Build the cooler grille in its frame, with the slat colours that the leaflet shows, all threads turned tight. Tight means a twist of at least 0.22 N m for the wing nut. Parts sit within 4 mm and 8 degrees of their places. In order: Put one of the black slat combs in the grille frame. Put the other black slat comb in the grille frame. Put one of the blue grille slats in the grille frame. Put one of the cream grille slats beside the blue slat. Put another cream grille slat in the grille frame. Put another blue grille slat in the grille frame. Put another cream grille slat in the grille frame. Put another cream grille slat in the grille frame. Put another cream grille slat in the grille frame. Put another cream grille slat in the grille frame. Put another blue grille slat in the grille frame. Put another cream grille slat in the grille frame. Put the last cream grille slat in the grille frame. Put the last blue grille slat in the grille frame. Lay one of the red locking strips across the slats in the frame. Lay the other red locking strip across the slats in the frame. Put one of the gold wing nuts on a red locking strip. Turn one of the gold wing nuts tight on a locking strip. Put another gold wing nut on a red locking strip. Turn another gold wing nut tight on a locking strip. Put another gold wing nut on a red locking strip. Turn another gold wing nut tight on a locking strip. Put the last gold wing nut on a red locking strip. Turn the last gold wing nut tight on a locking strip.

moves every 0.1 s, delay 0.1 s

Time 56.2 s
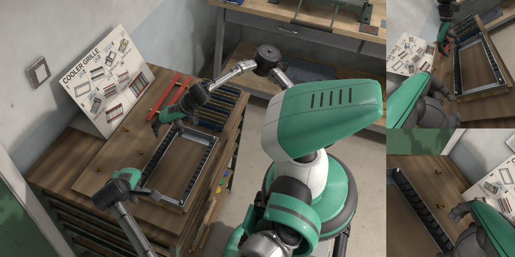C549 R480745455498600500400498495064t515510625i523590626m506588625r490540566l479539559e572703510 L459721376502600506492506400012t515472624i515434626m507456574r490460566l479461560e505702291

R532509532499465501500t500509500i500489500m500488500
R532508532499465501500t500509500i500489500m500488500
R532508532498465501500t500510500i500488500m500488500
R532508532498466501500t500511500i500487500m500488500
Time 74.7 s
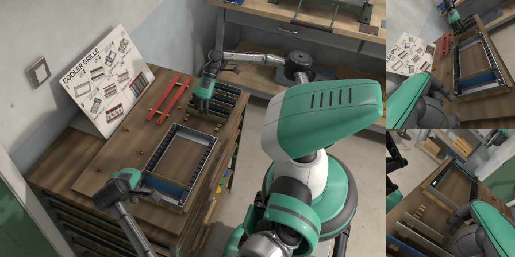C549 R514755495496600493460492409008t515535624i523559625m506558625r490540566l479539559e604715517 L459721376502600506492506400012t515472624i515434626m507456574r490460566l479461560e505702291

R500509500t500502500i500498500m500497500
R501507500t500504500i500496500m500495500
R501504500i500496500m500495500
Rt500504500i500496500m500495500
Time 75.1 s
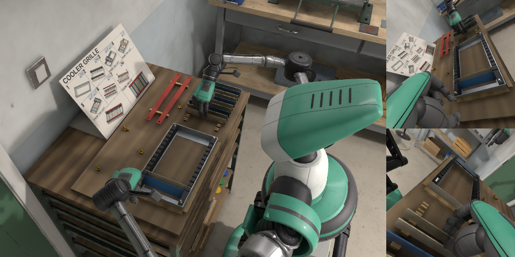C549 R514758495496600492460491409004t515537624i523557625m506556625r490540566l479539559e605716517 L459721376502600506492506400012t515472624i515434626m507456574r490460566l479461560e505702291

R500500500t500504500i500496500m500499500
Rt500502499i500499500m500498499
Rt501508497i499497498m499495497r500500498l500500499
Rt502514494i498494497m499492496r500500497l500500497
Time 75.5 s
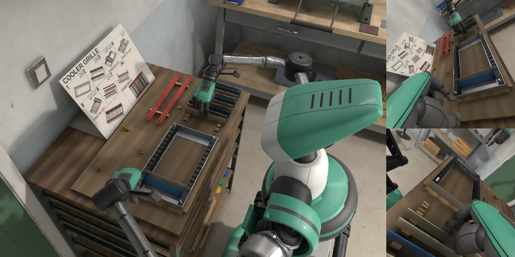C549 R514759495495600492460491409000t515539625i524553626m507553626r490540566l479539559e605716517 L459721376502600506492506400012t515472624i515434626m507456574r490460566l479461560e505702291

R500496500t502516494m499492496r500500497l501500497
R500490499i499493497r500500497
R500480498m499491495r500500497l501501498
R499473496499500500500r500500497l500500498
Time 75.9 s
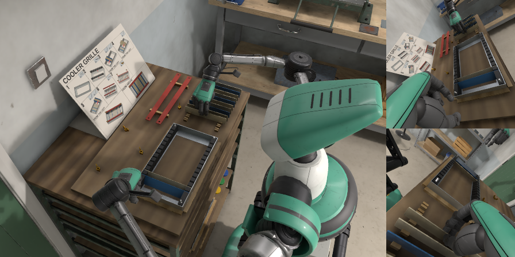C549 R514756494495600492460491409000t515541624i523553625m506553625r490540562l479539556e605715517 L459721376502600506492506400012t515472624i515434626m507456574r490460566l479461560e505702291

R494471486497500501500r500500497l500500498
R488475474494500502500m500492496r500501497l500500498
R482482462491500503500
R479488454488500504500t501515494r500501498l500501498e485500500
